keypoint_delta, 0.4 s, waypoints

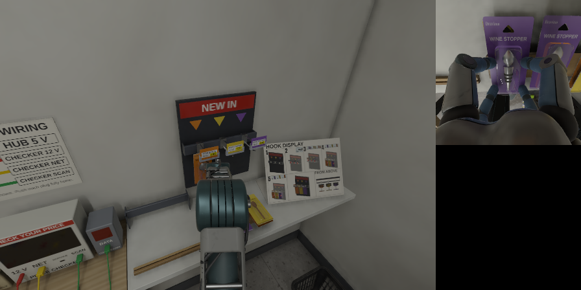R 0 674 515, 0 100 0, 92 0 -40, 71, tips 0 -45 157, 45 0 158, 0 45 158, -45 0 158. Base. Camera 728, 0 50 87, 100 0 0

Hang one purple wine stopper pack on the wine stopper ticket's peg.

R502489497515499495480500510t500522493i467500488m500468488r532500489 B500500500
